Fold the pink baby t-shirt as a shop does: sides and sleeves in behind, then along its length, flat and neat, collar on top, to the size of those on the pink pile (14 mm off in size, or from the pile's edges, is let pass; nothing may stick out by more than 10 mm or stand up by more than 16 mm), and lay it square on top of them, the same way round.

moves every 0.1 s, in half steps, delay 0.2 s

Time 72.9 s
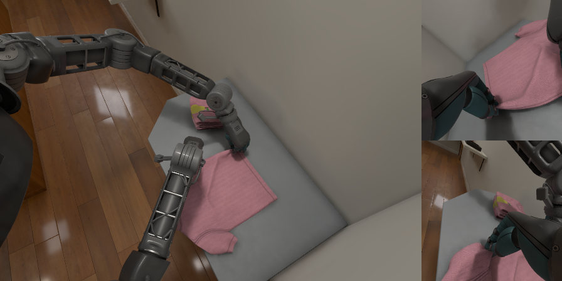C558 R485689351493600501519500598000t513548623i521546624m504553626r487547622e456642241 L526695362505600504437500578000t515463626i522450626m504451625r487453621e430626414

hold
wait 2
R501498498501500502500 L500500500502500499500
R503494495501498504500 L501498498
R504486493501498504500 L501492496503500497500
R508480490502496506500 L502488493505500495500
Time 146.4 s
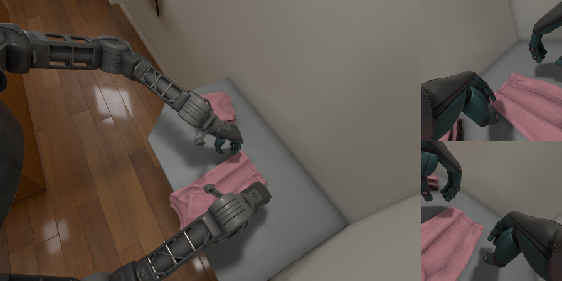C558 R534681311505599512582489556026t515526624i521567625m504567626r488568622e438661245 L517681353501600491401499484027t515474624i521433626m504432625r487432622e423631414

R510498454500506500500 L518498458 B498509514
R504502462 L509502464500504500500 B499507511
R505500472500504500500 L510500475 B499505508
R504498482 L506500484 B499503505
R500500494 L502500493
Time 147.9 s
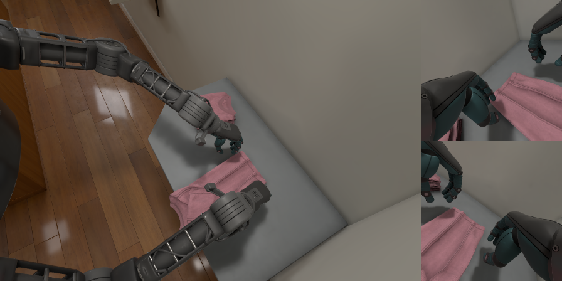C558 R534681312504599512581490557026t515526624i521567625m504567626r488568622e439661247 L517682354500600491401499484027t515474624i521433626m504432625r487432622e421631411

R528506544497488513500 L534512512494498502500
R528508544497486511500e550460532 L534514510494498502500
R525512541498488509500e549456522 L532516510497498503500
R524514535498490509500e546456519 L529518507497498503500
R521516534498492509500e541456522 L527520507496498501500
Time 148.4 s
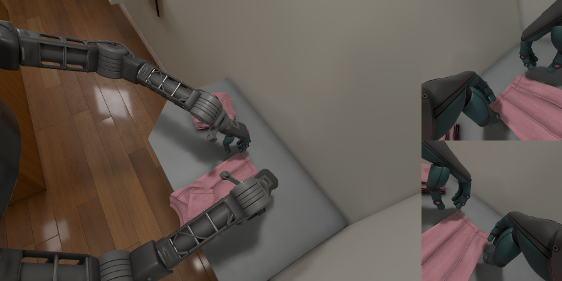C558 R540683322493599509575499566026t515526624i521567625m504567626r488568622e450653256 L525684356498599487402496482027t515474624i521433626m504432625r487432622e424630407

R519518532498492507500e532462529 L523520508496498501500
R518518528499494504500 L520520507
R516520523499496504500 L516522506
R511520520499496502500 L513522503
R510520516 L509522504
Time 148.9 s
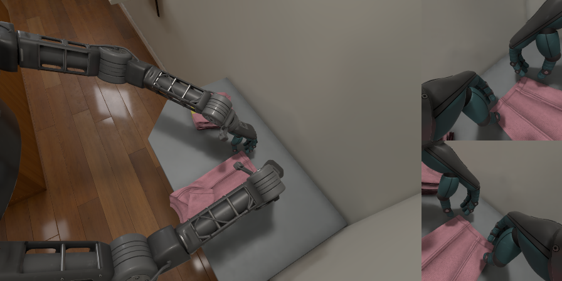C558 R545687331486599506570506571026t515526624i521567625m504567626r488568622e460642263 L532689358496599484402493481027t515474624i521433626m504432625r487432622e427629400

R507520512 L509520502
R506522507500500500500 L507520502
R504522507 L506520500
R503520505 L504518501
R503520503 L502516501
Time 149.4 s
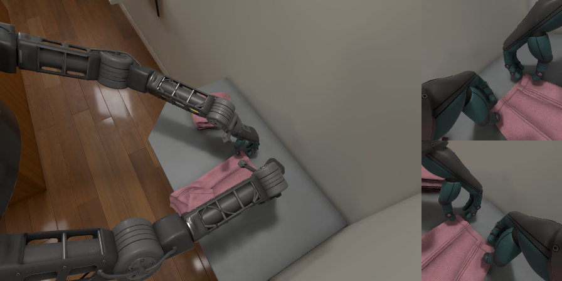C558 R548693335484599506568507573026t515526624i521567625m504567626r488568622e462638270 L535695359496599484402493481027t515474624i521433626m504432625r487432622e429630395

R503516503 L502512501
R501512504 L502510499
R501510502 L500508500
R502508499 L500506500
Rm500501500 L500504500
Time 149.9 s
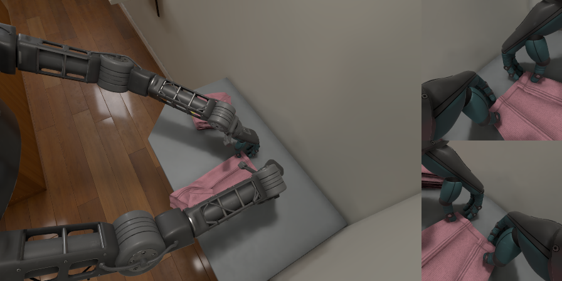C558 R548697336484599506568507573026t515526624i521567625m504567626r488568622e463636273 L536698359496599484402493481027t515474624i521433626m504432625r487432622e429630392

R499504498
Rm500502500 Lt500499500
Lm500499501
Rm500503500
hold
Rm500503501
Rt500505500i500495500m500498501r500495500 L498502501498500501500t500494500i500506500m500504501r500505500
Rm500497501
Ri500495500m500497501r500495500 Lt500494500i500506500m500505500r500505500
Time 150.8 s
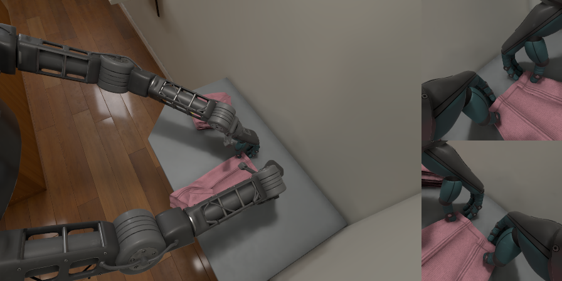C558 R549698336484599506568507573026t515526624i521567625m504567624r488568622e463635273 L536699359497599484402493481026t515474625i521433626m504433625r487432622e429631392

Rt500504500i500494500m500496500r500495500 L498504499t500495500i500506500m500505500r500505500
Rt500504500m500495500r500495500 Lt500495500i500506500m500505500r500505500
Rt500504500i500494500r500495500 Lt500494499i500507499m500505500r500505500
Rt499505500i500494500m500496500r500495500 Lt500493499i500507499m500505500r500505500
Rt499505500i500494500m500496501r500495500 Li500506500m500505500r500505500
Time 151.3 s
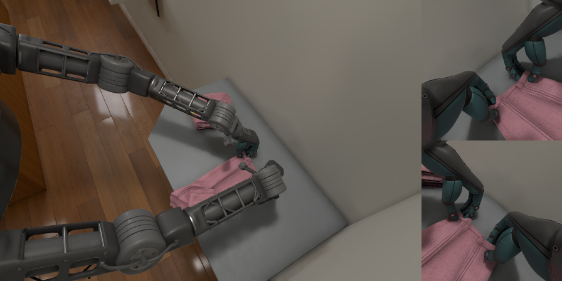C558 R549698336484599506568507573014t516532624i521559626m504562625r488560622e463635273 L536699359497598483402493481011t515467625i521442626m504440625r487440622e429631392

Rt500506499i500493499m500496500r500495500 Lt500495500i500505500m500505500r500505500
Rt500506500i500493499m500495500r500495500 Lt500495500i500506499m500505500r500506500
Rt500506500i500494499m500495500r500495500 Lt500494500i500506498m500506500r500506500
Rt500503500m500495500r500495500 Lt500497499m500506499r500505500
Rt500502499m500494500 Lt500491497i499506498m500503498
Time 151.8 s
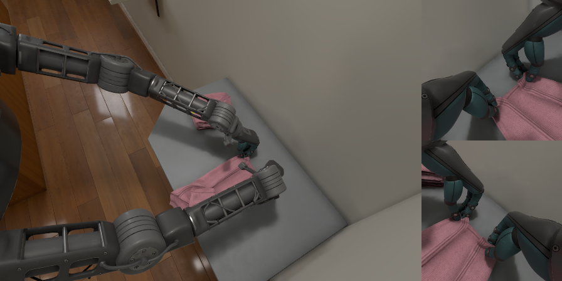C558 R549698336484599506568507573003t515536625i521552626m504556625r488552622e463635273 L536699359496598483402493481001t515463625i521448626m504447626r487448622e429631392

Ri499497499m500494499 Lt501478492i498513495m500505496
Rt500512497i499495498m500498499 Lt503467486i497519492m501508495
Rt501524492i498489495m501496497 Lt504464483i498521490m501509495
Rt503534485i498482492m501493495
Rt504537483i498480491m501492495
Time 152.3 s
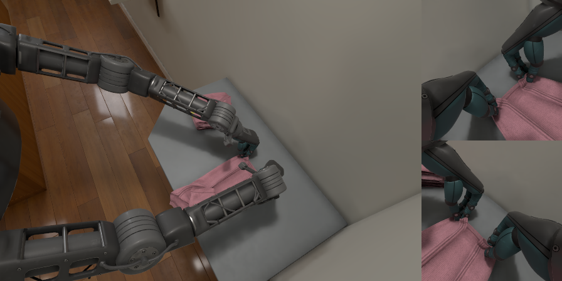C558 R549698336484599506568507573000t515535626i521550626m504550626r488547622e463635273 L536699359496598483402493481000t515462625i521450626m504450625r487453622e429631392

Li498521490
L498504501
hold
Rm500492496 L496504501
hold
R496504501t503536483
Ri497479490
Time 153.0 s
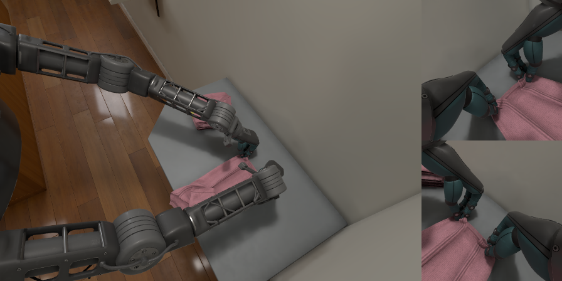C558 R549698336484599505568507573000t516537626i522551626m505550625r488547622e463635273 L536699358496598483402493481000t515461625i521449626m505450625r487453622e429631392

hold
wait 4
R498502499 L496502499
R496500499502500499500 L496500499
R495496497 L495496497501498498500
R495490497503502497500 L493492496501498496500
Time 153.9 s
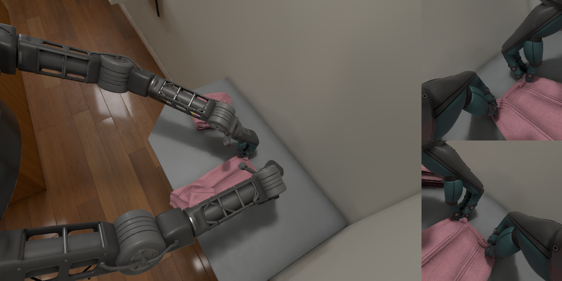C558 R549698336484599506568507573000t516537625i521551626m505550625r488547622e463636273 L536699358496598483402493481000t515461625i521449626m505450625r487453622e429631393

R495484495505502495500 L493486496501500496500
R493482496505500495500 L493482498502500493500
R492478494505500497500 L493478496502498493500
R492476494505502497500 L492478494500498494500
R492478494505502495500 L492478494500500494500e494496522
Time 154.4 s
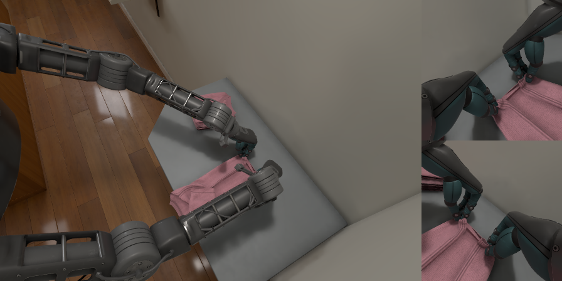C558 R547695335487599509569502573000t516537625i521551626m505550625r488547622e460641268 L534696358501599484402498480000t515461625i521449626m505450625r487453622e427632397

R492478494505502495500 L490478494502500493500
R490478494507502494500 L492476494502498491500
R492478494e492510471 L492478494500498492500
R492484494503500497500 L493484496
R498488499503500497500 L497490497501500498500
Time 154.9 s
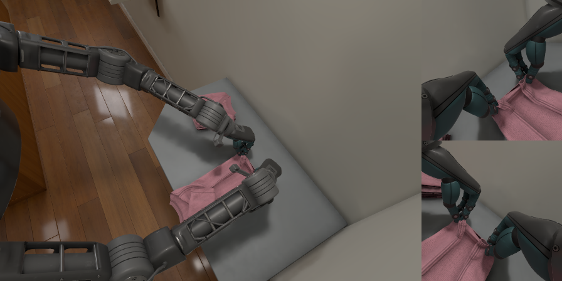C558 R545689334492599514570496571000t516537625i521551626m505550625r488547622e457646262 L532690356507599486402504479000t515461625i521449626m505450625r487453622e425632402

R498496501 L500496500
hold
hold
L500500500
hold
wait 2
